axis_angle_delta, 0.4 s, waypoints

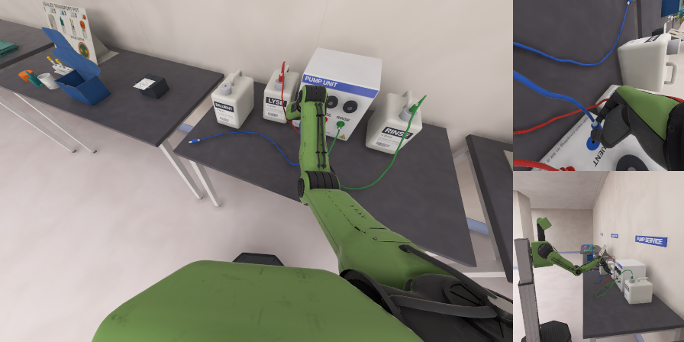R 727 -152 115, 50 -54 -67, 34 84 -42, 4, tips 15 34 123, 15 61 125, 7 45 61, -11 44 55. Base. Head 4 58. Camera 119 5 627, 53 4 -85, 7 -100 0

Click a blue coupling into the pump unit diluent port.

position: 0.1 -0.5 -0.5; rotation: -0.89 -0.07 0.44 1.1; gripper: 0.0; thumb: 0.3 1.5 -0.5; index: 0.2 -1.5 -0.5; middle: 0.0 0.0 0.1; ring: 0.0 0.0 0.0
base: 0.0 0.0 0.0
